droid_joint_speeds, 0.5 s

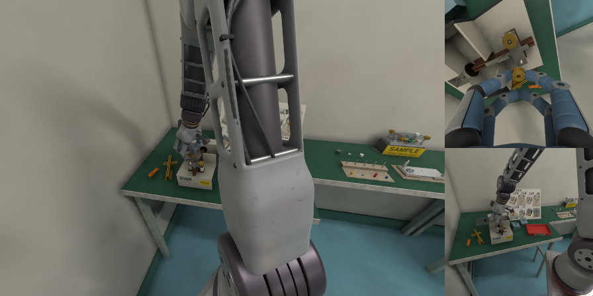R joints 30 19 124 23 26 -145, 734 -208 958, 29 3 -96, -10 99 0, 18, tips 19 -17 147, 18 17 147, -18 7 142, -18 -6 142. Torso joints 403. Base. Head -50 37. Camera 270 123 1388, 51 -62 -60, -77 -64 0

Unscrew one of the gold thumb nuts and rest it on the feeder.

[-0.11, 0.03, -0.13, -0.93, -0.02, 2.20, 0.97, 0.000, 0.000, 0.000, 0.000, 0.002, 0.000, 0.000, 0.000, 0.000, 0.000, 0.000, 0.000, 0.000, 0.000, 0.000, 0.000, 0.00, 0.00]
